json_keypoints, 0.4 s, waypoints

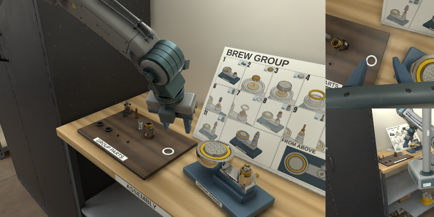R 623 133 112, 28 34 -89, 78 -63 0, 50. Camera 412 -429 468, 26 85 -45, 96 -29 0
{"arm": {"points": [588.9, 91.9, 218.9, 595.9, 155.2, 111.4, 650.1, 111.3, 111.7]}}

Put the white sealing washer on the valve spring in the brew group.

{"arm": {"points": [581.0, 114.2, 179.0, 581.7, 178.8, 72.0, 639.6, 139.9, 71.7]}}
